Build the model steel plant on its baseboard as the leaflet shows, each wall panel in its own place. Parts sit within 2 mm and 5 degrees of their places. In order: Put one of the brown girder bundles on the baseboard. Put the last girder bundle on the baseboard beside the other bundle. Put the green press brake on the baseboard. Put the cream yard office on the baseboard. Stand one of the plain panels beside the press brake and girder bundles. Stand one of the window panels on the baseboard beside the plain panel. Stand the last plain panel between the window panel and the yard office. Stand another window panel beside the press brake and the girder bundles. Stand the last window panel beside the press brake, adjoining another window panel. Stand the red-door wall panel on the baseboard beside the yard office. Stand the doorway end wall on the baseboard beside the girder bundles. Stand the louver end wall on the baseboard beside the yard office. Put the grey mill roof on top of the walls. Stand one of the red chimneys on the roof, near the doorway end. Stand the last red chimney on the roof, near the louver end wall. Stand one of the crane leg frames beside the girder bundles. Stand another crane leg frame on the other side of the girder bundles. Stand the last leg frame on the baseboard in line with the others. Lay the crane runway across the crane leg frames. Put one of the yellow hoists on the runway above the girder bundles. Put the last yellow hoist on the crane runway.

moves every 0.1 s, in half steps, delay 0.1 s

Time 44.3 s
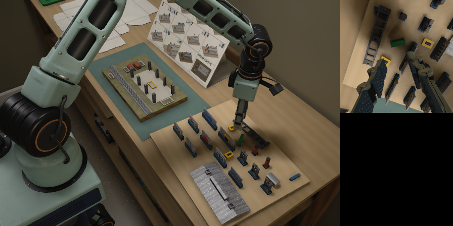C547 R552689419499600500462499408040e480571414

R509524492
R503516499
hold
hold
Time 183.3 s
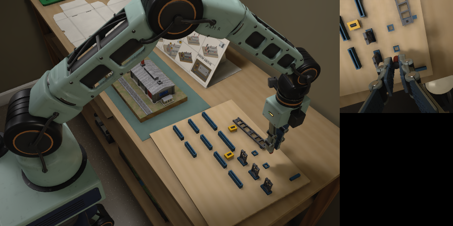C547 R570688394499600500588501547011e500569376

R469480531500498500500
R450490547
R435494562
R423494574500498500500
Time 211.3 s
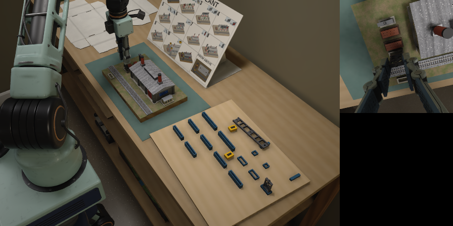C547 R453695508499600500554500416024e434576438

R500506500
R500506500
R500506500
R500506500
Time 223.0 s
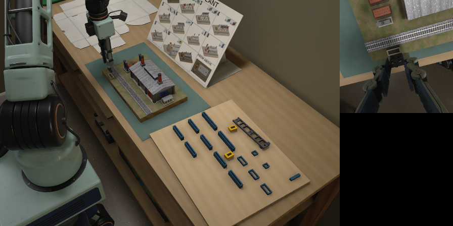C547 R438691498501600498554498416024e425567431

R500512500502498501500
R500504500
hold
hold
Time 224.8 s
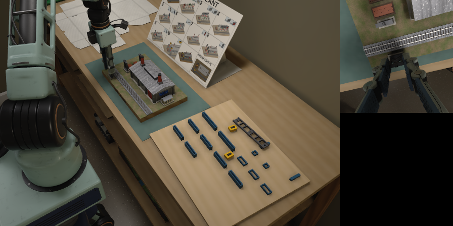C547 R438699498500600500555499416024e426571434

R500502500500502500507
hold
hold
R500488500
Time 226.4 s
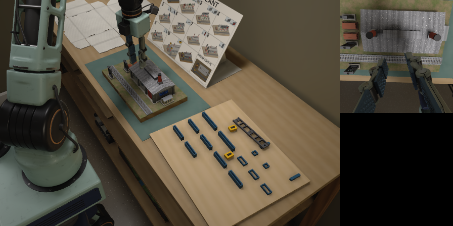C547 R471678480500600500579500438035e444554416

R588494451498464499500
R591500450498464499500
R589504449498464499500
R589510449498466499500
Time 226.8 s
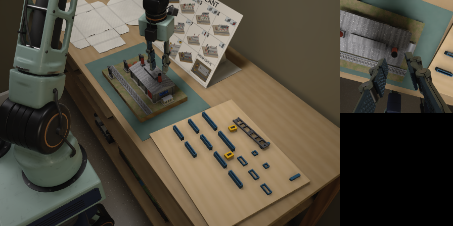C547 R490676469500600498592500462034e453553411

R586518450498466499500
R588524451498464499500
R588526451498464499500
R585528452498464499500
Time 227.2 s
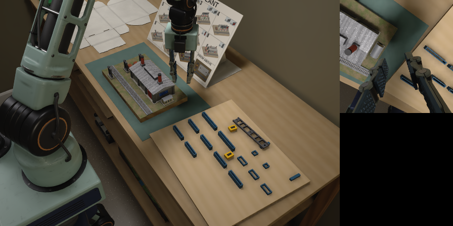C547 R509680458500600497599499488035e464555408

R585528452498464499500
R586528450498464499500
R586528450498466499500
R584528449498466499500
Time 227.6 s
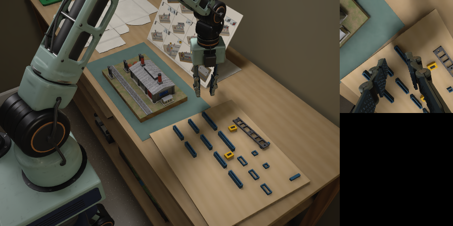C547 R528686447501600496599500515035e477560405

R583528451498464499500
R582528453500466500500
R585528452500470500500
R581526454498476499500
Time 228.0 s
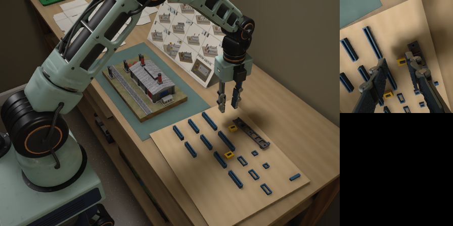C547 R546692437501600495592501540035e489568399

R568524461499484497500
R549526470501490498500
R528530484
R512526495
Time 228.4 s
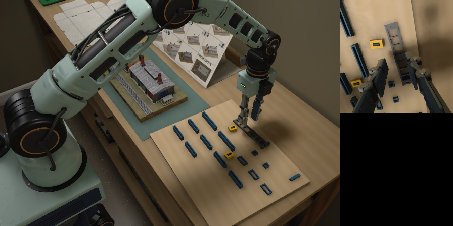C547 R561698428502600495585501552035e499577395

R503516499
R500506500
hold
hold
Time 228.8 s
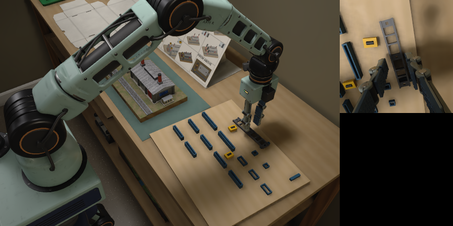C547 R562702427502600495585501553035e500579395

hold
R502516497498500499500
R503530495
R502536497
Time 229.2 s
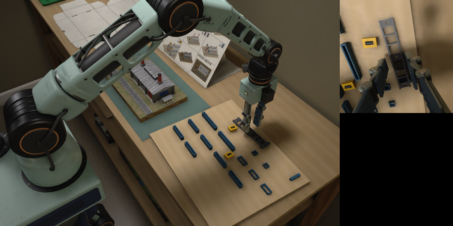C547 R563704427502600494585501553035e501580395

R501530498
R498518499
hold
hold
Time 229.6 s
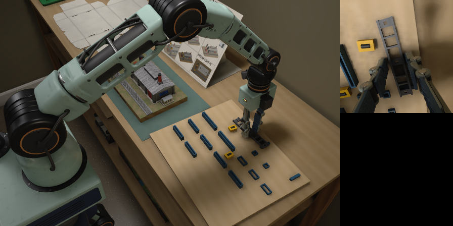C547 R563709427502600494585501553035e502584396

R500500500500500500465
hold
hold
hold
hold
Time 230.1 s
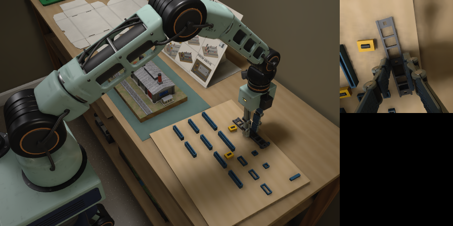C547 R563709427502600494585501553025e502584396

hold
R502498501
R502486501
R500474500e489484503
R498466499
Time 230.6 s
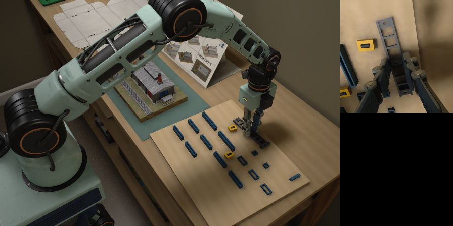C547 R563708427502600494585501553025e502583396

R500466500
R500480500
R500492500
hold
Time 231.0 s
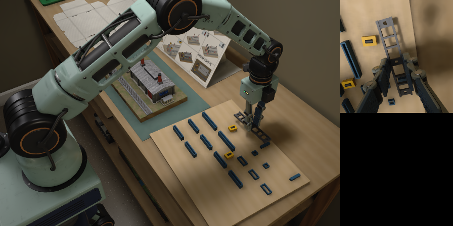C547 R563702427503600495585501553025e500579396

hold
R495488504
R487474511
R468470523500506500500
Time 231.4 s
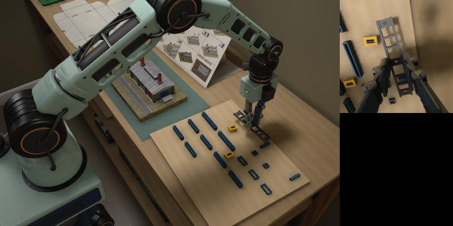C547 R562700427503600495585501553025e500579396

R452472535500512500500
R438470545500520500500
R430468550500528500500
R428466553502532501500
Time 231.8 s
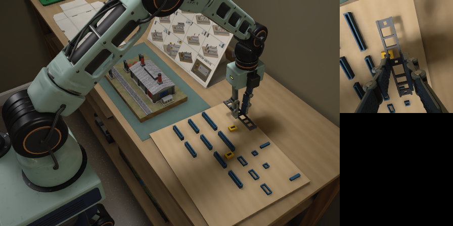C547 R551693435503600495591500543025e493572399

R427466555501534503500
R427466555501534503500
R428468553502534501500
R427468551502534501500
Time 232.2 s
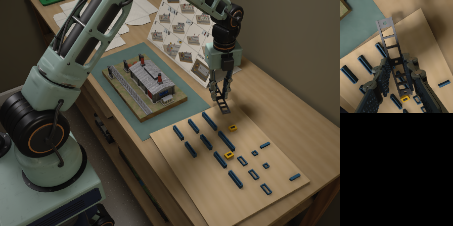C547 R535686447501600495598500518025e482565404

R428466553502534501500
R428466553500534500500
R428468553500534500500
R425474554502534501500
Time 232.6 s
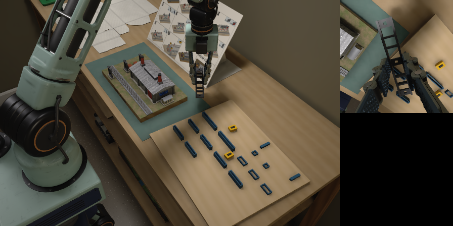C547 R519679459501600496600499492025e471559408

R424480556502534501500
R424488556502534501500
R424496556502534501500
R423500558502534501500
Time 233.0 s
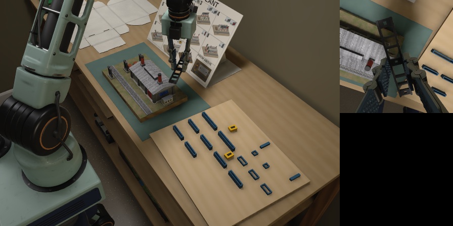C547 R503675471500600497594499466025e461557413

R421502558502534501500e453506531
R422502557503534499500
R423500558503534499500
R423498558503534499500
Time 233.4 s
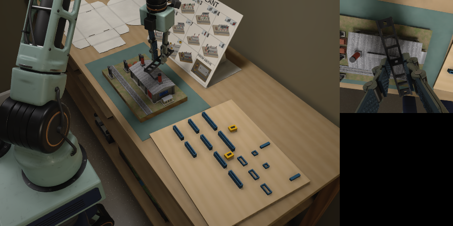C547 R485675483500600498582499443025e451558419

R421500558502536501500
R422500557502534501500
R423500558502532501500
R424502556503526499500
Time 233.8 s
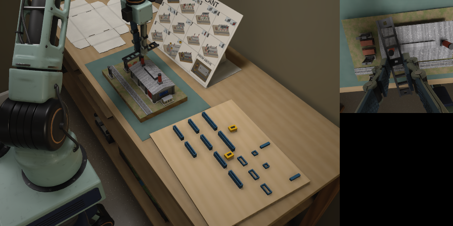C547 R468675496500600499564500424025e442561425

R428506553503518499500
R441518542502510501500
R460534530502504501500
R477548517502502501500
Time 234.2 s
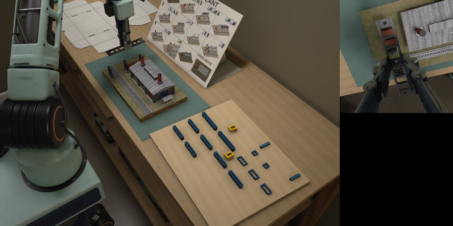C547 R455678506500600500555500416025e434567430

R492554507
R498550499
R501542498
R500526500
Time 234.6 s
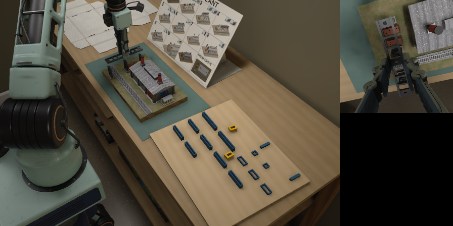C547 R453689507500600500554500416025e433572435

R500512500
hold
hold
hold
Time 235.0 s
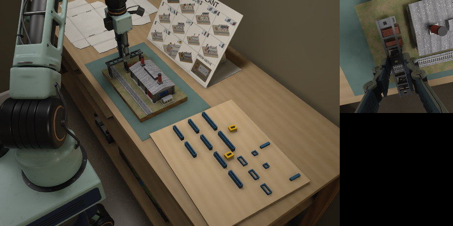C547 R452691507500600501554501416025e434574436

R502500501
R501504503498502499500
R501506503
R499508502
R500506500
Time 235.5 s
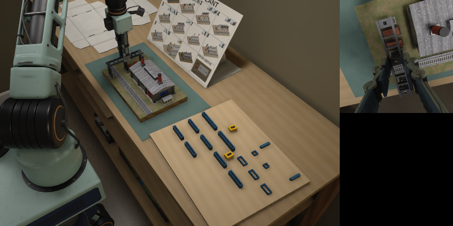C547 R453692508500600500554500416025e433575436

R500506500
R500506500
R500506500
R500506500
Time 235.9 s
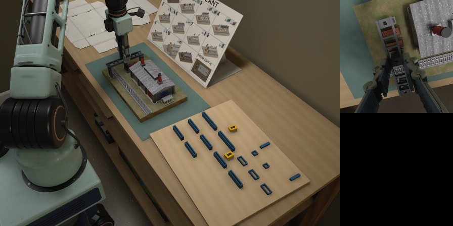C547 R453693508500600500554500416025e434576437

R500508500
R500506500
R500504500
hold
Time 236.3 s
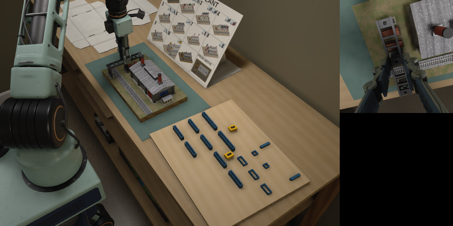C547 R453695508500600500554500416025e434576437

hold
R501502498
R499502497500500500510
R499502497500500500507
hold
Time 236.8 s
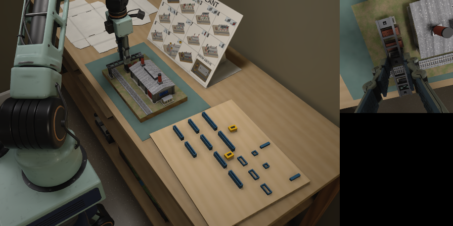C547 R453695508500600500554500416030e434576437

hold
R500496500
R501480503
R501460503
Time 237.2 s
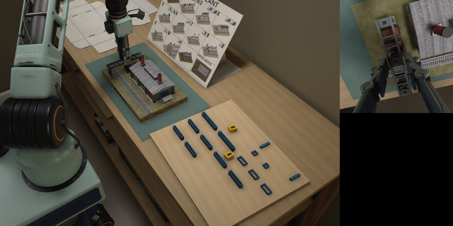C547 R453694507500600500554500416032e434576437

R501442503
R502436497499500502495
R513440489
R528450479
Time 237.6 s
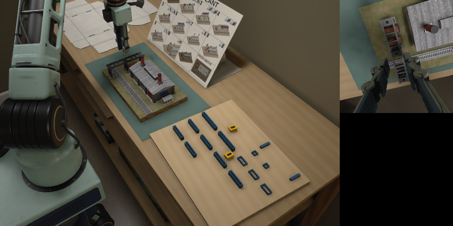C547 R453682507499600500554500416027e434571434

R550468462500502500500
R567486446
R580498437498504499500
R580500437498504499500
